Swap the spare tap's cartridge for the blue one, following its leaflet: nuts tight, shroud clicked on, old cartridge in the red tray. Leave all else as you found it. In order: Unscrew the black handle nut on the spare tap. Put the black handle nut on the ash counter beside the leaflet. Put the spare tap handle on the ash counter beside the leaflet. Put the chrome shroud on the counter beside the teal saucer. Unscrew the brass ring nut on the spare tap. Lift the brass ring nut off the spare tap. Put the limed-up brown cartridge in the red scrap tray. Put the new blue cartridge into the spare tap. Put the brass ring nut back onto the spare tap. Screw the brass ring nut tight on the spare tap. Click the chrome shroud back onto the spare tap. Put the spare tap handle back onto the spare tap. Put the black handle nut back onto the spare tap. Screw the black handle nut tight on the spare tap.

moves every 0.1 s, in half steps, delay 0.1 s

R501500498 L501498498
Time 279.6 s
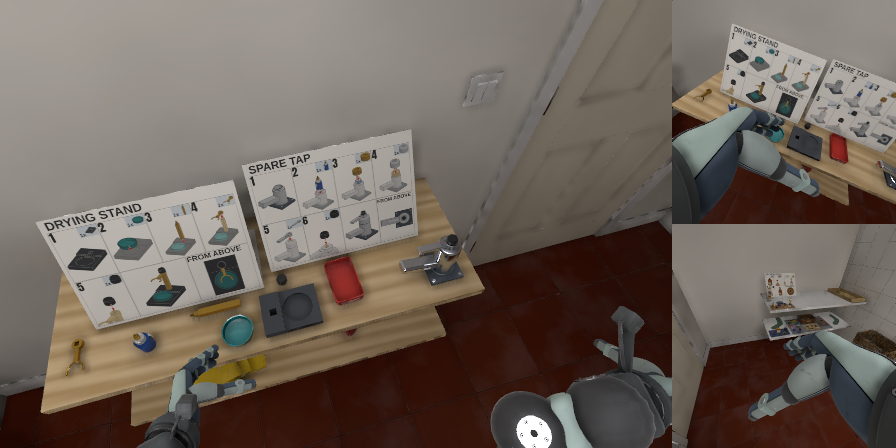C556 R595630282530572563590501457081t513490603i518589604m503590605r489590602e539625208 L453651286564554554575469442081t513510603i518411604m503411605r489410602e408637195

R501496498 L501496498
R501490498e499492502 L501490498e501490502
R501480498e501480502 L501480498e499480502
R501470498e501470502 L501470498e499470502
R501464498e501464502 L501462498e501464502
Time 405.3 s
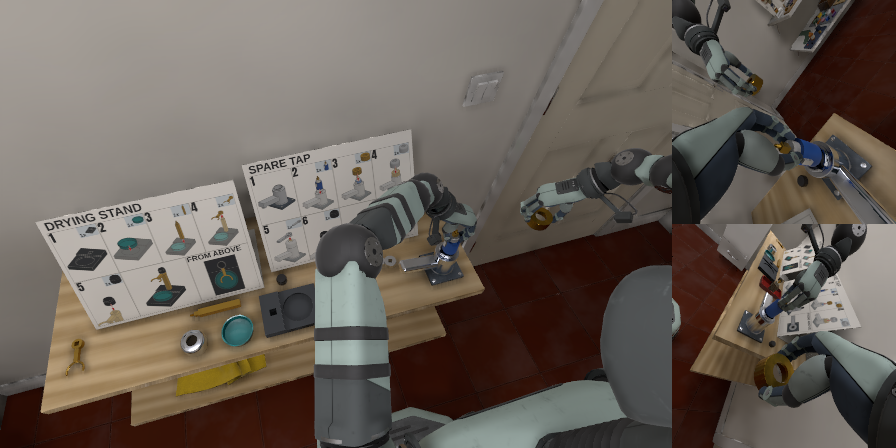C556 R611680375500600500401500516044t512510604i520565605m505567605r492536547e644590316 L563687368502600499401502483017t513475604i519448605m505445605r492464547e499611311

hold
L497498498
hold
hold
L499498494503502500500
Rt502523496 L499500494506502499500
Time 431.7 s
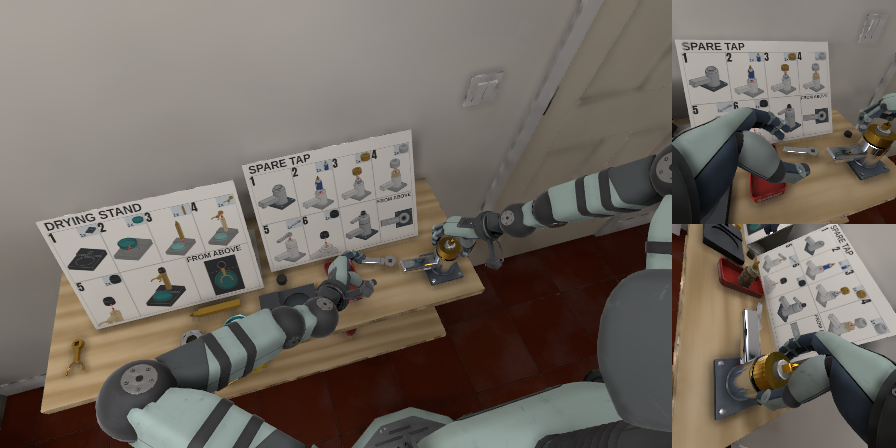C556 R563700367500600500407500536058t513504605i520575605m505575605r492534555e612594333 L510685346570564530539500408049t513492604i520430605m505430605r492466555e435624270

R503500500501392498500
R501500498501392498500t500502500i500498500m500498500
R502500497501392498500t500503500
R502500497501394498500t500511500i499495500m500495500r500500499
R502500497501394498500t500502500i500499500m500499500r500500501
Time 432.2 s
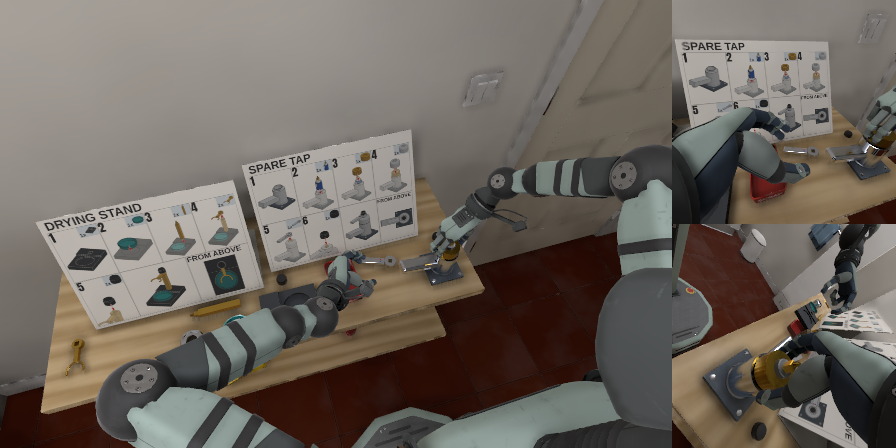C556 R563700368500600501421500438055t513506605i520573605m505573605r492534555e602607339 L510685346570564530539500408049t513492604i520430605m505430605r492466555e435624270

R502500497501394498500i500499500
R504500495501394498500t500501500i500496500r500500501
R504500495500398497500t500504500i500495500
R502500497500414497500i500495500
R502500497501432498500t500499500i500495500
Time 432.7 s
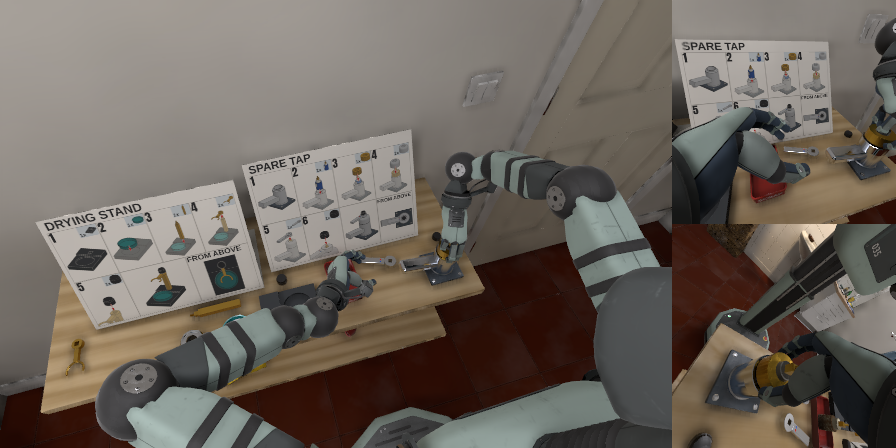C556 R563700368500600500509500400048t513510605i520569605m505573605r492534556e586619341 L510685346570564530539500408049t513492604i520430605m505430605r492466555e435624270

R502498497500460500500t500504500i500498500m500497500r500500499
R502498497500488500500t500513498i499495499m500493499r500500498
R502500497500522500500t500522496i499491499m500490498r500500497
R501500496500554500500t500522496i499490499
R501498496500582500500t500523495i499488498m500490498r500500498
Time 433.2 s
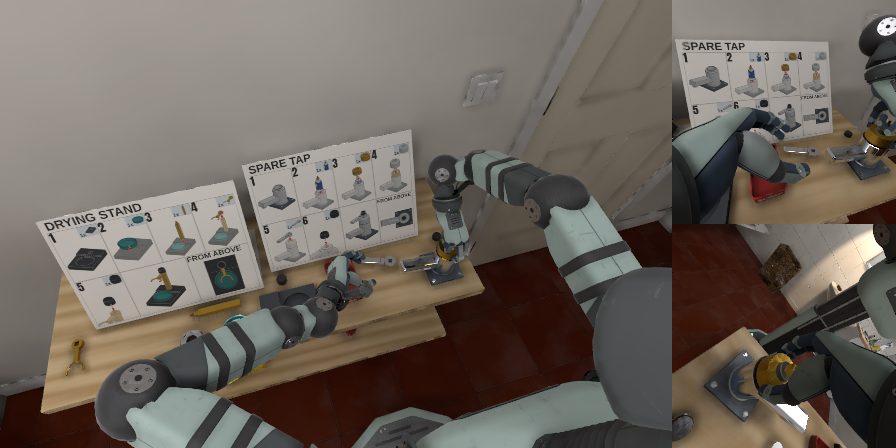C556 R563700368500600500521500402044t513512604i520567605m505570605r492534553e586619341 L510685346570564530539500408049t513492604i520430605m505430605r492466555e435624270

R501498496500600500500m500489498r500500498
R500498497500608503500r500500498
R498498499500610503500r500500498
R497496500499608502500e564450486
R497496500499608502500r500500498
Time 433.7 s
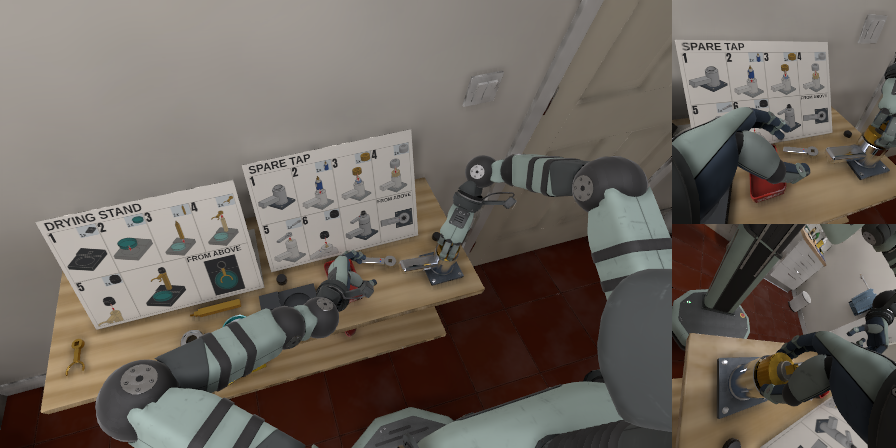C556 R563701367500600500432500427043t513513604i521567605m506570605r492534551e603606339 L510685345570564530539500408049t513492604i520430605m505430605r492466555e435624270

R499496502500608503500
R498496503500608503500
R499496504499610502500r500501498
R499496504499608502500
R501496506500608500500
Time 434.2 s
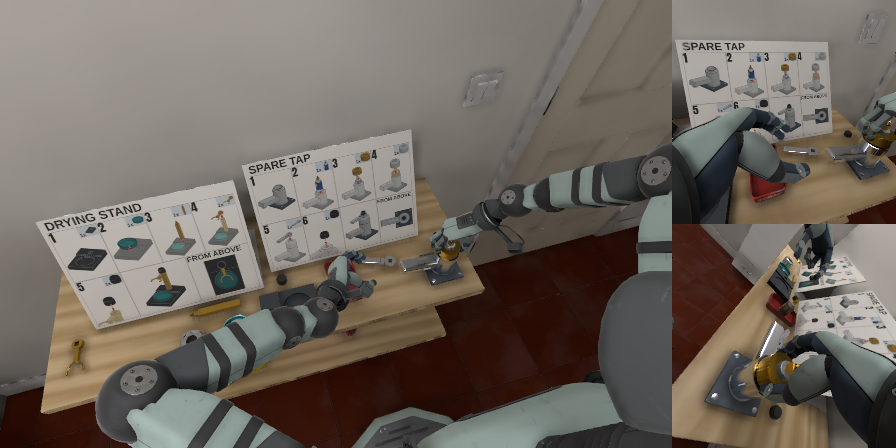C556 R563701366500600499402501521043t514513604i521567605m506570605r492534548e613594333 L510685345570564530539500408049t513492604i520430605m505430605r492466555e435624270

R502496504500608500500
R502496504502600501500r500501499e451476488
R503496502502590501500
R506498502500586500500
R504498501500584500500
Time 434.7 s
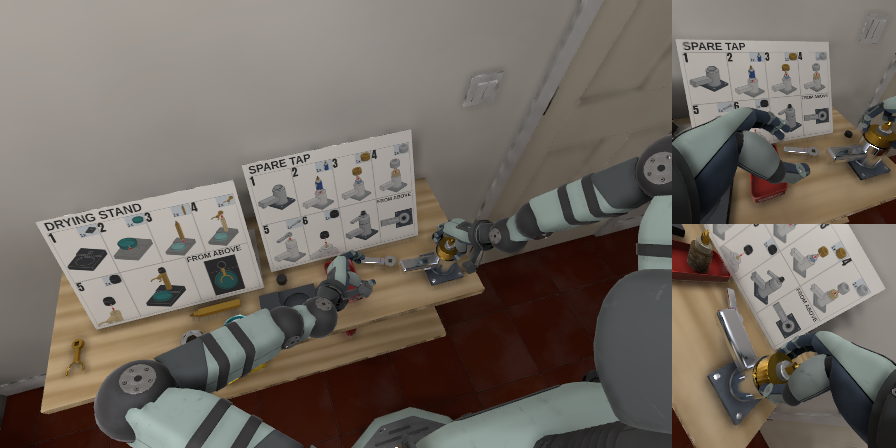C556 R562701367500600499459501591043t514513604i521567605m506570605r492536547e597588328 L510685346570564530539500408049t513492604i520430605m505430605r492466555e435624270

R506498499500586500500
R506498499498594499500
R508500499498604499500
R508500499498608499500
R510500497498608499500
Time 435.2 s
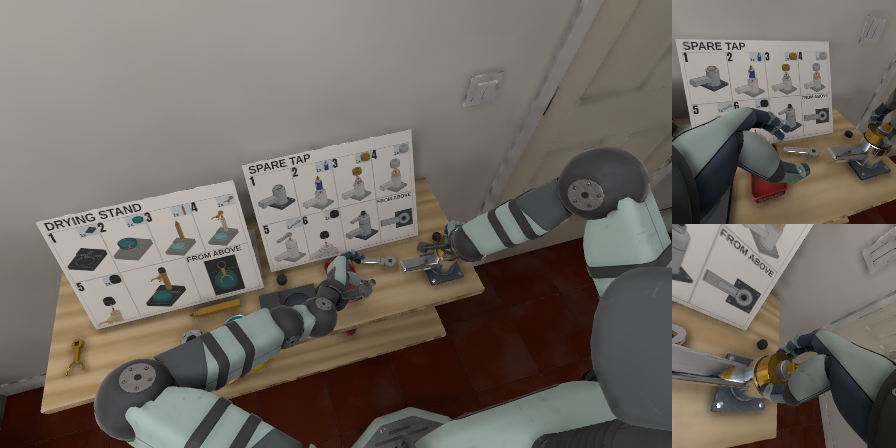C556 R562701368500600500545500589043t514513604i521567605m506570605r492536546e573593324 L510685346570564530539500408049t513492604i520430605m505430605r492466555e435624270

R509500495498598499500
R509500495498584499500
R511500493497570500500
R509500492497560500500
R510500490498554499500t505522495
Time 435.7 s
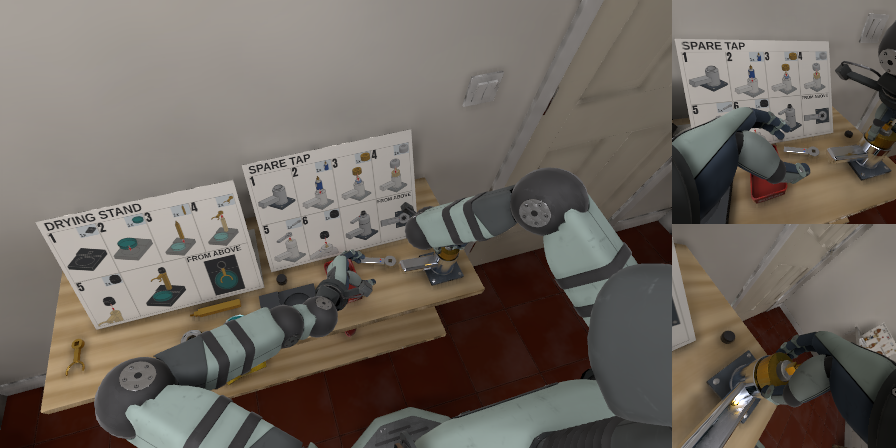C556 R562701368500600500595500530043t510512604i523566605m506570605r492536546e567604327 L510685346570564530539500408049t513492604i520430605m505430605r492466555e435624270

R509498492500546500500t507523495
R506500495499528502500
R505500496t510523496i496488499m499492499
Rt512523496
hold
